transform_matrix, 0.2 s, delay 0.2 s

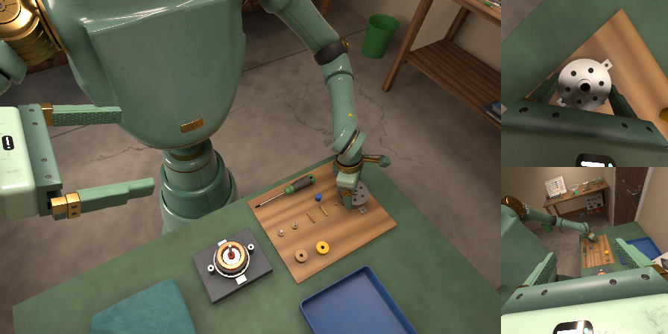R 415 -146 535, -3 91 -41, 100 2 -3, 110. L 419 362 31, 25 20 -95, 60 -80 -1, 88. Base. Camera 683 -125 820, -50 27 -82, 48 88 0
right matrix: 0.019 0.999 -0.033 0.415 0.407 0.022 0.913 -0.146 0.913 -0.031 -0.407 0.535; gripper: 0.110
left matrix: 0.761 0.599 0.251 0.419 0.565 -0.801 0.198 0.362 0.320 -0.009 -0.947 0.031; gripper: 0.088
base: 0.000 0.000 0.000

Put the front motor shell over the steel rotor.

left matrix: 0.761 0.599 0.251 0.419 0.565 -0.801 0.199 0.363 0.320 -0.009 -0.947 0.037; gripper: 0.078
